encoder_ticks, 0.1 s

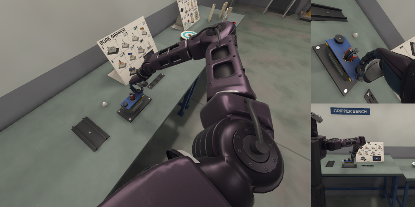R joints 98 54 -129 95 90 -27 4, 517 -225 101, -9 -6 -99, 80 60 -11, 29, tips 12 18 105, 20 60 105, 6 60 105, -8 33 53, -18 33 47. Torso joints 756. Base. Camera 108 -45 615, 45 -33 -83, -60 -80 0
3164,2657,585,3129,3068,1742,2099,29,12,18,105,20,60,105,6,60,105,-8,33,53,-18,33,47,756,0,0,2048

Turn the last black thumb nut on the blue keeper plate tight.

3079,2664,707,3049,3298,1650,1668,29,12,18,105,20,60,105,6,60,105,-8,33,54,-18,33,48,758,0,0,2048
